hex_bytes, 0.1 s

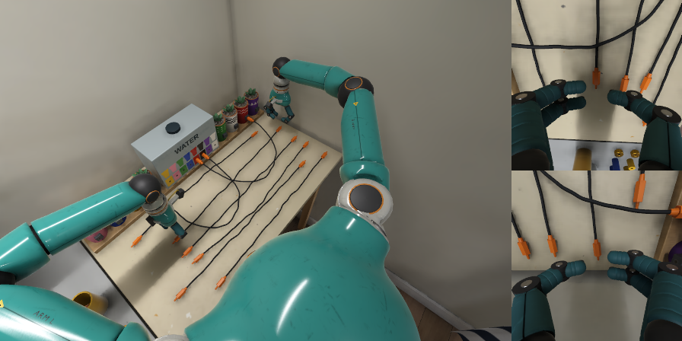R 87 714 795, 0 100 -1, -79 1 61, 26, tips 0 -22 130, 12 21 131, -12 21 130. L -268 714 300, 0 100 -1, 79 -1 -61, 25, tips 0 22 130, 12 -21 131, -12 -21 130. Base. Camera 786, -1 81 59, 100 2 0

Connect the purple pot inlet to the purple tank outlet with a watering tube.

7FF80082780C8097F3CB98008008008008008008008008008007FE8278008007F1CC8800800800800800800800800800800800800
